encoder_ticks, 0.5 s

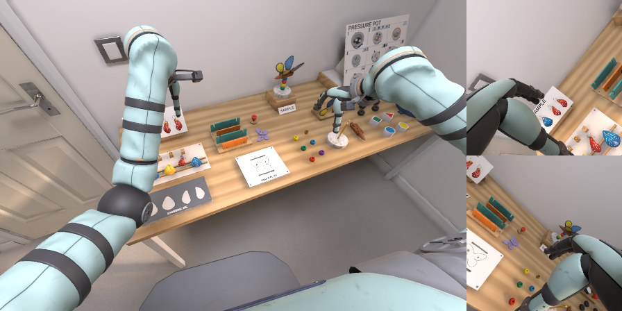R joints 14 75 1 124 91 -94 65, 419 -375 316, 0 0 -100, 100 0 0, 81, tips 13 -10 103, 18 89 104, 3 90 105. L joints 57 -9 -5 85 36 -130 68, 561 19 333, 0 0 -100, -100 0 0, 81, tips 13 10 103, 18 -89 104, 3 -89 105. Torso joints 355. Base. Head -14 51. Camera 84 -26 678, 59 -15 -79, -24 -97 0
2204,2904,2061,3456,3082,976,2789,81,13,-10,103,18,89,104,3,90,105,2702,1942,1996,3020,2459,568,2820,81,13,10,103,18,-89,104,3,-89,105,355,0,0,2048,1889,2625

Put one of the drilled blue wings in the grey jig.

2205,2906,2060,3460,3082,975,2794,81,13,-10,103,18,89,104,3,90,105,2700,1942,1998,3025,2461,565,2819,81,13,10,103,18,-89,104,3,-89,105,355,8,-30,2069,1889,2625
